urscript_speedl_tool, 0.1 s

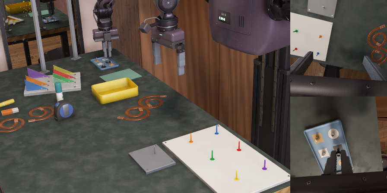R -218 767 2093, -1 100 0, 97 1 26, 9. L 41 563 1403, 0 100 0, -57 0 82, 110. Base. Camera 811, -2 43 90, 100 6 0

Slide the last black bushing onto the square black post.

speedl(in_tool([0.000, -0.002, 0.016, 0.00, 0.00, 0.00]), a=5) # right
rq_move(255) # right
speedl(in_tool([0.000, 0.000, 0.000, 0.00, 0.00, 0.00]), a=5) # left
rq_move(0) # left
set_base([0.000, 0.000, 0.00])
